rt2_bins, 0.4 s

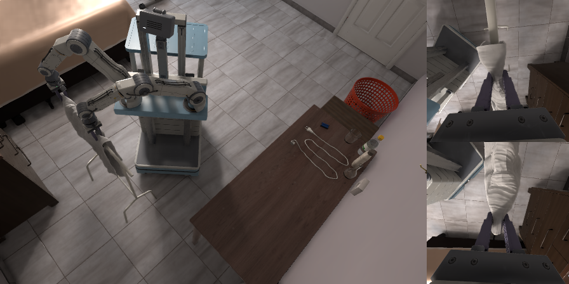R 269 -580 312, 0 0 -100, 71 -71 0, 22. L 519 -329 312, 0 0 -100, 70 -71 0, 20. Camera 1267 171 1619, -50 9 -86, -1 99 11

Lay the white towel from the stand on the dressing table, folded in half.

0 128 128 133 128 128 128 203 128 128 133 128 128 128 207
